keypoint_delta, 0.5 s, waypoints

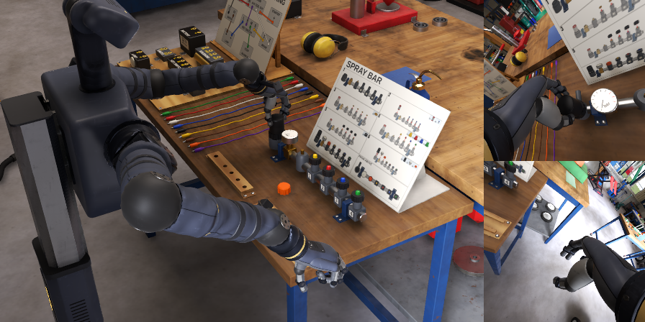R 113 1003 1042, 0 100 1, 96 0 28, 48, tips 15 15 125, 24 78 125, 6 78 126, -10 40 66, -21 39 59. L 56 1011 1767, 0 100 0, -69 0 -73, 39, tips 15 -19 124, 24 -74 125, 6 -74 125, -10 -40 64, -21 -39 58. Base. Camera 1985, -3 55 84, 100 5 0

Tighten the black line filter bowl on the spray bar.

R500500500504500501495500499t500500500i500499500r500500500l500500500 L501500500495500540500501461t502476494i498512497m500511497r500500495l500500496
